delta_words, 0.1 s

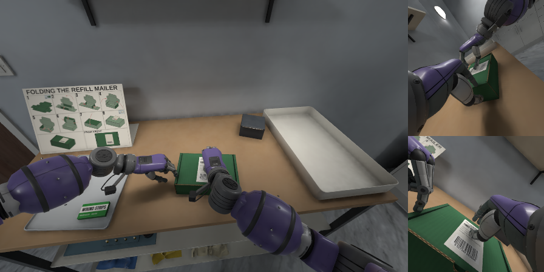R 11 487 393, -7 84 54, -11 -54 83, 24, tips 15 29 124, 21 67 125, 4 67 126, -13 68 122. L -126 505 337, 38 92 12, -87 40 -28, 15, tips 15 -26 124, 15 -68 126, 6 -43 74, -10 -40 66. Base. Head 0 42. Camera 581, 0 67 74, 100 0 0

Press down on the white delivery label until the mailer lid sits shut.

R left 1 down 3 near 19 tipaway 0 open 5t500495501i500500500m500500500r500500500 L down 12 away 1 tipnear 1 tipleft 1 close 2t500500500i500505499m500500500r500500500 B500500500
